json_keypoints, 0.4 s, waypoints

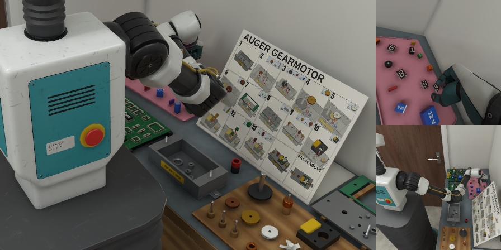R 470 -617 73, 1 1 -100, 74 -67 0, 13, tips 15 27 125, 16 67 125, 6 43 74, -10 41 66, -21 39 59. Base. Camera -884 334 1039, 66 -48 -58, -55 -83 6
{"arm": {"points": [469.1, -618.2, 192.8, 457.6, -605.8, 72.9, 482.1, -628.1, 72.8], "thumb": [14.9, 27.2, 124.7], "index": [15.5, 67.1, 125.4], "middle": [6.4, 43.5, 74.2], "ring": [-9.6, 40.6, 66.3], "little": [-21.4, 39.0, 59.5]}, "base": [0.0, 0.0, 0.000]}

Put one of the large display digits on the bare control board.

{"arm": {"points": [478.3, -652.7, 166.8, 470.1, -638.3, 46.9, 486.1, -666.9, 46.8], "thumb": [15.0, 27.4, 123.8], "index": [15.4, 66.3, 125.3], "middle": [6.4, 43.7, 74.3], "ring": [-9.6, 40.6, 65.9], "little": [-21.0, 39.0, 58.9]}, "base": [0.0, -0.4, -0.001]}
